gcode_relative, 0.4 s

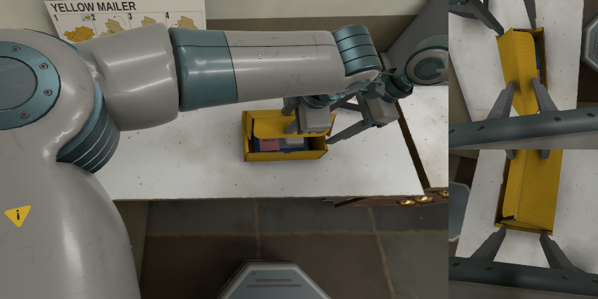R 679 -80 82, -1 34 -94, 100 4 1, 80. L 657 55 158, 22 1 -97, -97 -4 -22, 42. Base. Camera 383 211 636, 38 1 -92, -1 -100 -1

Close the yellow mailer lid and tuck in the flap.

T1 G91 G1 X0.0 Y0.0 Z0.0 A0.0 B0.0 C0.0 S80.1
T2 G91 G1 X-13.9 Y-0.9 Z-19.8 A0.9 B-11.6 C0.3 S41.7
